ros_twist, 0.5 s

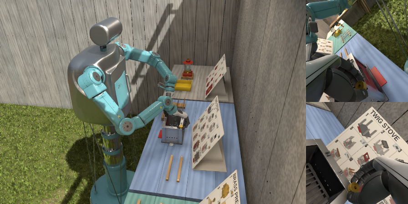R 492 -28 137, -1 0 -100, 96 30 -1, 18, tips 15 30 124, 24 63 125, 6 63 124. L 379 127 139, 0 0 -100, -4 100 0, 17, tips 17 -30 124, 24 -63 125, 7 -63 124. Base. Camera 613 -1352 1073, -19 85 -50, 98 20 -3

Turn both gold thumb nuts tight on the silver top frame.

right_twist: {linear: {x: -0.002, y: -0.001, z: 0.002}, angular: {x: -0.02, y: -0.02, z: -1.28}}
right_gripper: {position: 0.020}
right_thumb: {thumb_x: -0.003, thumb_y: -0.030, thumb_z: 0.008}
right_index: {index_x: 0.002, index_y: 0.013, index_z: 0.003}
right_middle: {middle_x: 0.000, middle_y: 0.010, middle_z: 0.003}
left_twist: {linear: {x: 0.000, y: 0.001, z: 0.000}, angular: {x: 0.00, y: 0.00, z: -0.58}}
left_gripper: {position: 0.024}
left_thumb: {thumb_x: -0.002, thumb_y: 0.036, thumb_z: 0.009}
left_index: {index_x: 0.002, index_y: -0.020, index_z: 0.005}
left_middle: {middle_x: 0.000, middle_y: -0.016, middle_z: 0.003}
cmd_vel: {linear: {x: 0.000, y: 0.000}, angular: {z: 0.000}}
